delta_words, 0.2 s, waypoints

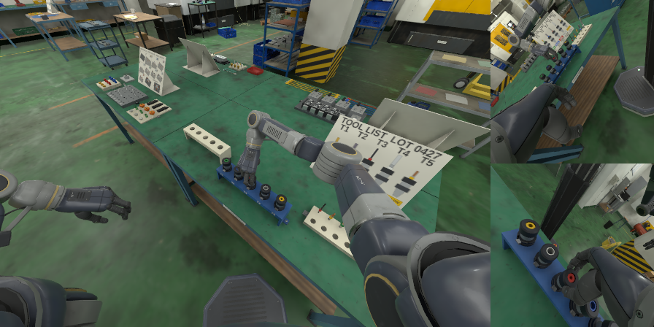R 29 569 400, 1 100 0, -34 1 -94, 33, tips 15 24 124, 24 71 125, 6 72 125, -10 40 61, -21 40 55. L -398 487 195, 0 100 0, -94 0 -34, 40, tips 15 -19 124, 24 -74 125, 7 -74 125, -10 -40 66, -21 -39 60. Base. Camera 712, 0 77 64, 100 0 0

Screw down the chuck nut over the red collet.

R right 1 down 1 cw 28 close 15t501524493i498485496m500487496r500500498l500501498 L right 1 open 1t500500500i500500500m500500500r500500500l500500500 B500500500
